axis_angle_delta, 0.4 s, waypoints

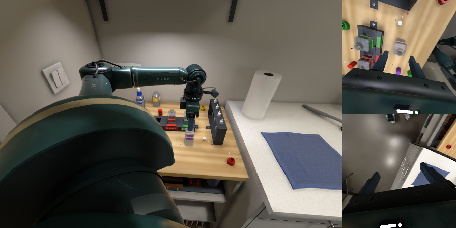R 401 -111 1240, 0 0 -100, 0 100 0, 110. L 379 445 1005, 0 1 -100, -55 -84 0, 56. Base. Head 60 38. Camera 73 75 1416, 40 68 -61, 87 -50 0

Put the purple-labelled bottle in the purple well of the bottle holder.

right position: 0.0 0.0 0.0
left position: 0.3 -0.3 -5.6; rotation: 0.60 -0.08 0.80 0.6
base: 0.0 0.0 0.0
